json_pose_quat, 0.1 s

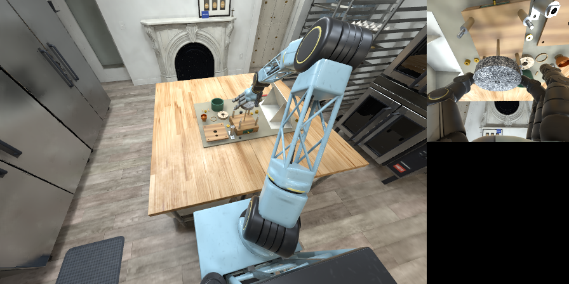R 836 -265 1154, 44 -5 -90, 12 99 1, 93, tips 0 -60 176, 30 95 176, 0 56 178, -30 103 174. Base. Camera 16 186 1793, 62 -14 -77, -22 -98 0
{"arm": {"position": [0.836, -0.265, 1.154], "rotation": [0.226, 0.061, 0.972, -0.010], "gripper": 0.093, "thumb": [0.000, -0.060, 0.176], "index": [0.030, 0.095, 0.176], "middle": [0.000, 0.056, 0.178], "ring": [-0.030, 0.103, 0.174]}, "base": [0.000, 0.000, 0.000]}

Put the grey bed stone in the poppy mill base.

{"arm": {"position": [0.835, -0.265, 1.124], "rotation": [0.227, 0.061, 0.972, -0.011], "gripper": 0.078, "thumb": [0.000, -0.027, 0.172], "middle": [0.000, 0.006, 0.167], "ring": [-0.030, 0.108, 0.170]}}
